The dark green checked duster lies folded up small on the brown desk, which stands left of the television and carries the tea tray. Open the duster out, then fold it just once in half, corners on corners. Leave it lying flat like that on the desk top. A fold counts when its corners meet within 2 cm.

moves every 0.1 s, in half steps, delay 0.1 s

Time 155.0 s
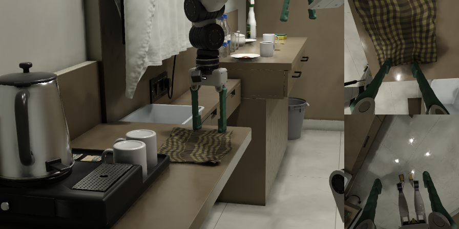C514 R621549795500600500588500547124e692449804 L526609637502600499415502552063e557480595

L509506496500492500500
L509504496500492500509
L511504497
L509504498500496500505
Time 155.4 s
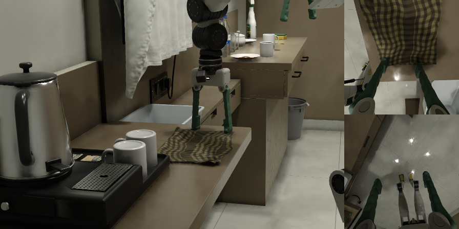C514 R621549795500600500588500547124e692449804 L528609636501600499412501548087e558479595

L509506498500496500500
L507504498500496500500
Le505506495
hold
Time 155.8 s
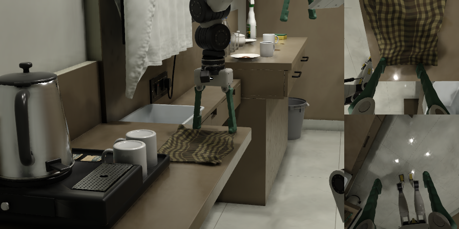C514 R621549795500600500588500547124e692449804 L530609636501600499411501546092e559479594

hold
hold
hold
L502506499500498500504
L505506497
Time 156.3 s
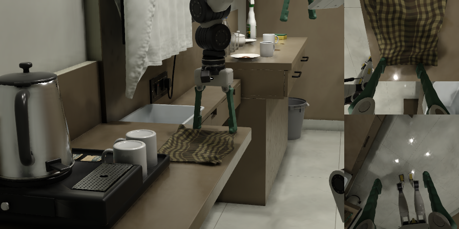C514 R621549795500600500588500547124e692449804 L530609636501600499411501545092e559480594

L505504497501498502500
L502502499503500503500
L500496500
L500488498502498500503
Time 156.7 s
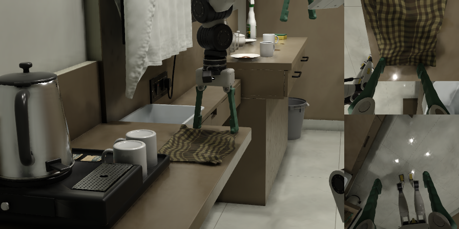C514 R621549795500600500588500547124e692449804 L530609636500600500411500545096e561479593

L500470494500494500500
L495450486500492500504
L488438468500490500500e540466490
L482434450500490500504e549464488
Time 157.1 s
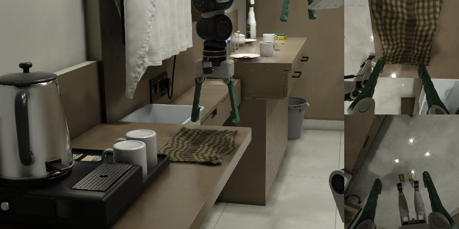C514 R621549795500600500588500547124e692449804 L529601634500600500409500541103e565475592

L477440438500490500500e548466490
L469448434500490498503e536470495
L462456430500488498500e523478500
L459466434500488500500e512484503
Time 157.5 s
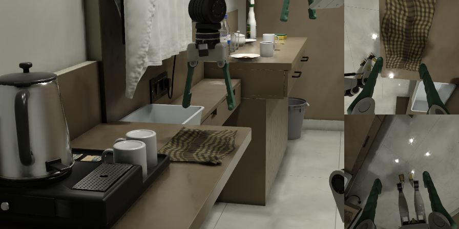C514 R621549795500600500588500547124e692449804 L524589620500600501406500534110e574468590

L474482456e503492503
Le500498500
L499500498
hold
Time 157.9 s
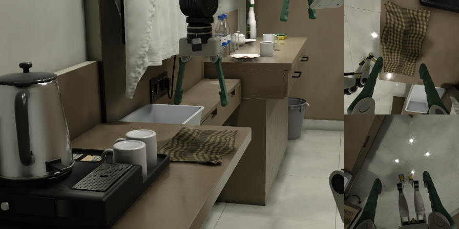C514 R621549795500600500588500547124e692449804 L519585613500600501404500530110e576466590

L504504501498500500479
L525524506499500498500
L546544512497500495460
L544556520498500493464
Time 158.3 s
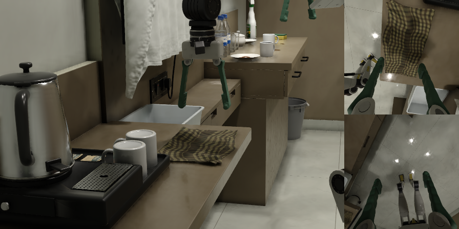C514 R621549795500600500588500547124e692449804 L523589613501600500404501530098e576466590

L531558524498500493460
L511562528497500489469e446542511
L494562530497500487478
L479548524496500491500
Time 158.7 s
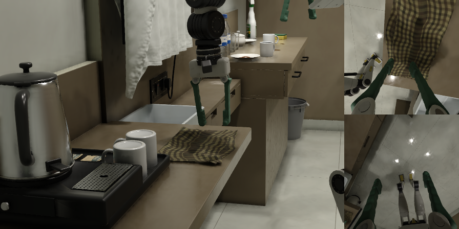C514 R621549795500600500588500547124e692449804 L528602619508600498405509530042e569473590

L471528517497500495500
L465512514
L459504514
L457502514
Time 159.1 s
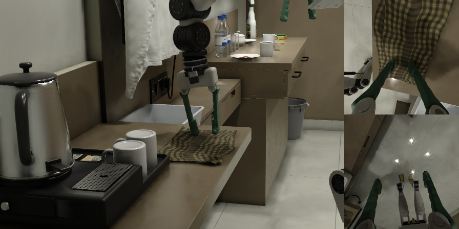C514 R621549795500600500588500547124e692449804 L521607623512599496405513529041e557479595

L455502513
L458502512
L460500512
L462500511
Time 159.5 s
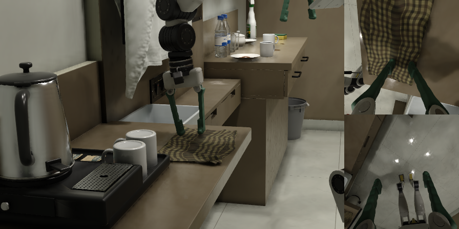C514 R621549795500600500588500547124e692449804 L512608625512599496405513529041e551481599

L466496512e485514509
L472484505
L479468495
L500452469503500505500
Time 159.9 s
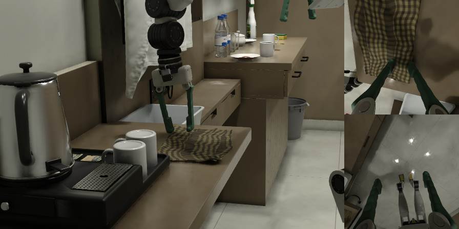C514 R621549795500600500588500547124e692449804 L505605627512599496405512529041e547484602

L518444445504500509500
L531448429503500511500
L534462422502500509500e579466458
L537478419503500505500e573478463
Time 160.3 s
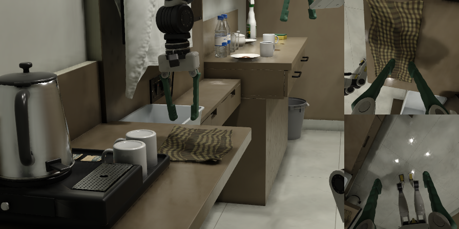C514 R621549795500600500588500547124e692449804 L509594615506600498405506529041e559476595

L538490415503500505500e568484470
L541500412501500504500e565488473
L545508413501500504500e562496475
L547514413501498504500
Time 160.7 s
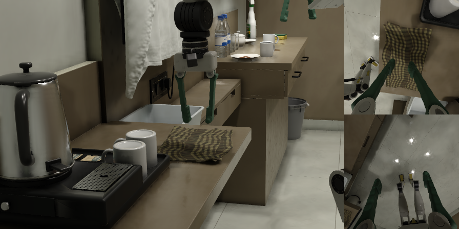C514 R621549795500600500588500547124e692449804 L518593596502600500404502530041e574472588

L547518415501496502500
L548522419500494502500
L547524421498494500500e532502490
L549524424500494500500e510486502
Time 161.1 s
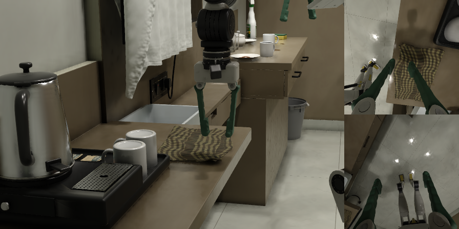C514 R621549795500600500588500547124e692449804 L529597578500600500404500526041e586472584

L545522429500494500500e495474511
L528512454e494482509
hold
hold
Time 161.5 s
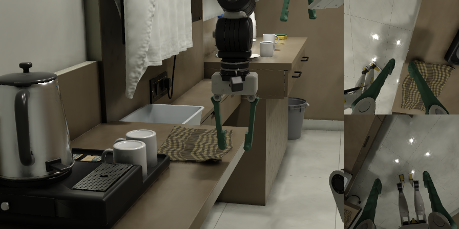C514 R621549795500600500588500547124e692449804 L536601566500600501403500523041e586469585

L500500502498498500500
hold
L500500500500500500500
hold
hold
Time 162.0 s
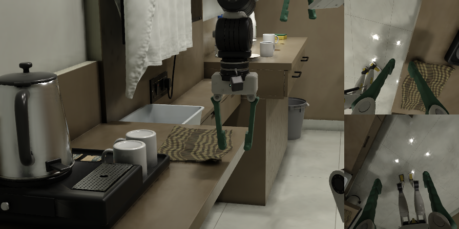C514 R621549795500600500588500547124e692449804 L536601566500600500403500523041e586469585

L493520502500500498500
L486536505499500498500
L487538503499500498500
L494528500
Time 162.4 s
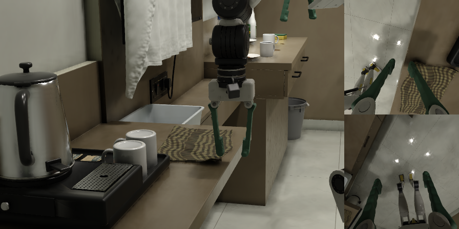C514 R621549795500600500588500547124e692449804 L534606567501600500403501523041e583472585

L502520500
L502512499
L497506495
L493504494
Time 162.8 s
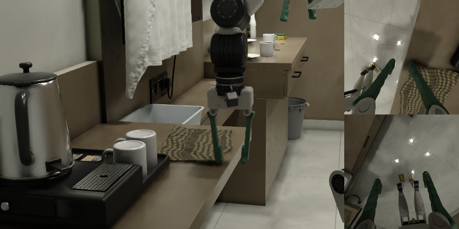C514 R621549795500600500588500547124e692449804 L534609567502600500403502523041e581475584

L490504491
L492504492
L495504495
L499502498
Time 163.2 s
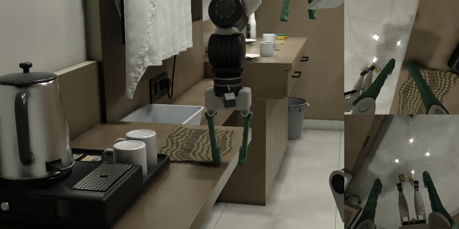C514 R621549795500600500588500547124e692449804 L533609565501600500403501523040e580476585

L498494500
L500482500
L501464502
L501448511500500500506
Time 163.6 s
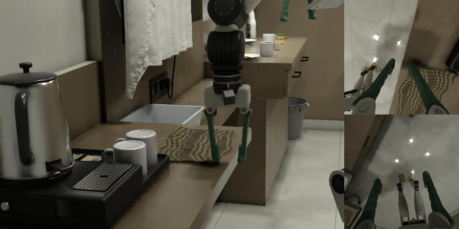C514 R621549795500600500588500547124e692449804 L533607565502600500403502523041e580475585

L496448547500502500500
L491456582501504502513
L486466602501506502500e507468512
L481470605502506500508e497476512
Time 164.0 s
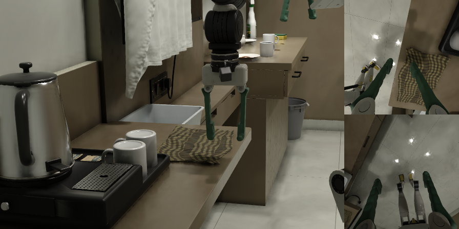C514 R621549795500600500588500547124e692449804 L531596577500600500403500525054e583465588

L477478606502508500500e482484514
L475486607502508500508e469490517
L473496607500508500500e459500516
L475506607500508498510e450510516
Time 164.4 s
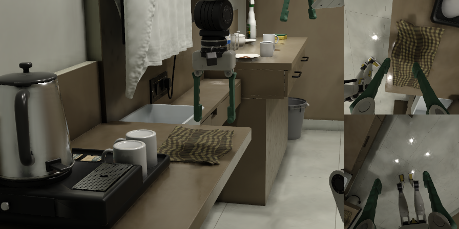C514 R621549795500600500588500547124e692449804 L526592600500600500405500530069e580461591

L479516606502508499500e446518517
L486524604502510500514e444524519
L494532604500514500500e439530519
L498536597500516500500e439534519
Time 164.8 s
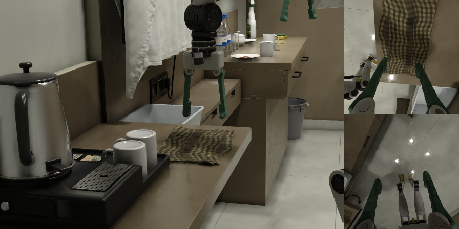C514 R621549795500600500588500547124e692449804 L522596623500600500407500537090e568464595

L499524560502510500500
hold
hold
hold
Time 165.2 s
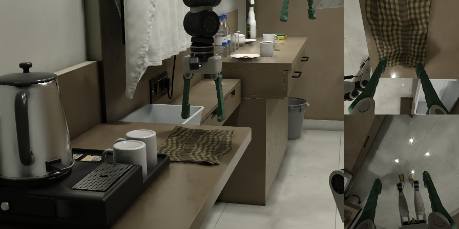C514 R621549795500600500588500547124e692449804 L522600634500600500410500543090e560469597

L500500500
hold
L504508507500506500489
L515522520500514500500
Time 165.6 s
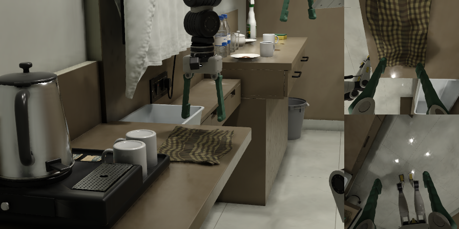C514 R621549795500600500588500547124e692449804 L522600634500600500410500543090e560469597

L518534527498518500483
L517538523499516498500
L509532515499510498492
L503524505
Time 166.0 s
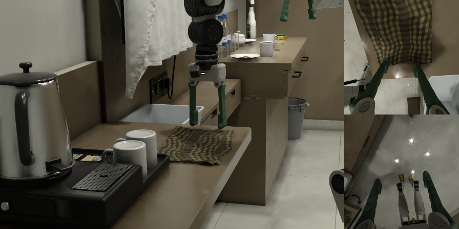C514 R621549795500600500588500547124e692449804 L525607639501600500415501553072e555473600

L502514500
L502506500
L502506499500498500510
L507506498500496498500
